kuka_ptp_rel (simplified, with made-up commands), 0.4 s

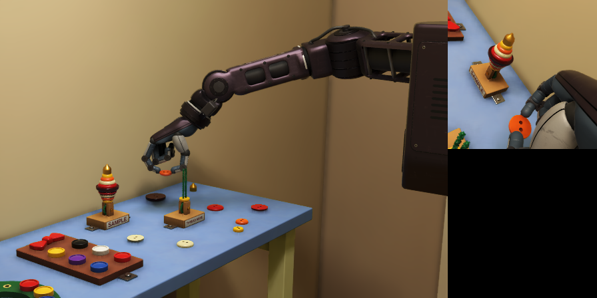R joints 92 30 -109 69 104 -35 9, 634 -82 82, -9 16 -98, 88 47 0, 11, tips 15 22 91, 14 55 92, 5 38 53, -8 34 48, -18 34 43. Torso joints 527. Camera -170 938 424, 54 -82 -22, -83 -55 2

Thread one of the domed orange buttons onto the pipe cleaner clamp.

PTP_REL {A1 -0.94, A2 2.01, A3 7.27, A4 0.96, A5 8.53, A6 -9.15, A7 -20.42}
GRIP(0.0)
SET_torso({t1 4.1})
